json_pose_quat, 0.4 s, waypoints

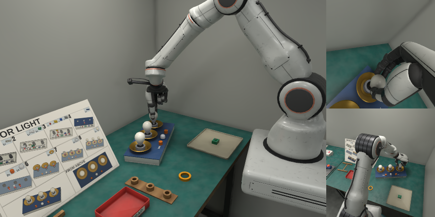R 675 -238 109, -1 0 -100, 44 -90 0, 34, tips 23 37 176, 34 91 178, 9 94 178, -14 60 80, -31 60 73. Base. Camera 151 775 594, 39 -84 -37, -91 -41 -1
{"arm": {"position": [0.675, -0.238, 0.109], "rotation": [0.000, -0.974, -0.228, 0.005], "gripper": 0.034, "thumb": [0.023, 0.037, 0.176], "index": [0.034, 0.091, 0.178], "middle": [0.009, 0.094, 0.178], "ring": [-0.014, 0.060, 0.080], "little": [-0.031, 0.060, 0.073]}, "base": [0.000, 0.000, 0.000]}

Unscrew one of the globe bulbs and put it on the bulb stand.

{"arm": {"position": [0.674, -0.238, 0.109], "rotation": [0.001, -0.914, -0.406, 0.000], "thumb": [0.023, 0.036, 0.176], "index": [0.034, 0.092, 0.178], "middle": [0.009, 0.095, 0.178], "ring": [-0.015, 0.060, 0.080]}, "base": [0.000, 0.001, 0.000]}
